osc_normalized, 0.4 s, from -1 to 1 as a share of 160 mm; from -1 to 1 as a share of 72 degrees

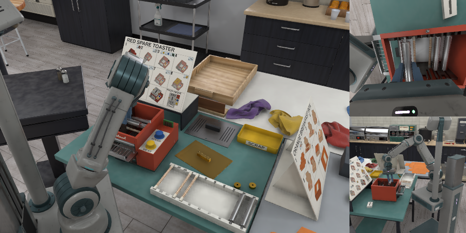R 290 376 188, -8 -9 -99, 72 68 -12, 23. Base. Camera 136 -634 913, 28 77 -58, 94 -35 0

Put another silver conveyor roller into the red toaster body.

[0.000, 0.001, -0.025, 0.000, 0.000, 0.000, 0.77, 0.000, 0.000, 0.000]
